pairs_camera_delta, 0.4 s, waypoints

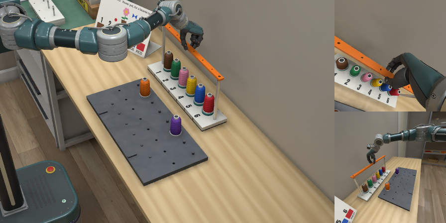R 91 -264 1938, -3 75 66, 87 -31 38, 18, tips 14 29 124, 24 62 125, 6 62 125, -10 43 56, -22 42 51. Base. Camera 2140, 2 -75 -67

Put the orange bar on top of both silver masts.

position x=-2 y=-1 z=+3 rotation rx=+0.0 ry=+0.0 rz=+0.0 grip=-14 thumb thumb_x=+2 thumb_y=+11 thumb_z=-3 index index_x=-1 index_y=-6 index_z=-2 middle middle_x=+0 middle_y=-6 middle_z=-2 ring ring_x=+0 ring_y=+0 ring_z=+0 little little_x=+0 little_y=+0 little_z=+0 | base forward=+0 left=+0 turn_left=+0.0
